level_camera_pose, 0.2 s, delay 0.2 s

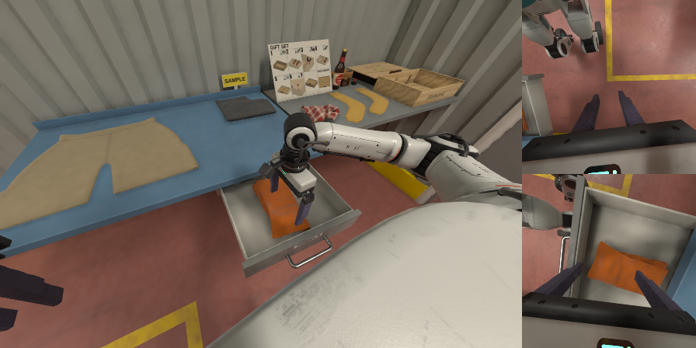R 77 457 315, -1 100 0, -48 0 88, 126. L -354 333 41, 0 100 0, -86 0 -52, 45. Base. Head -32 46. Camera 1281, 0 72 70, 100 0 0
R519614329499600500452500588126 L411583260500600500414500448045 B500500500 E500500

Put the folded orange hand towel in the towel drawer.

R516615329500600500427500569110
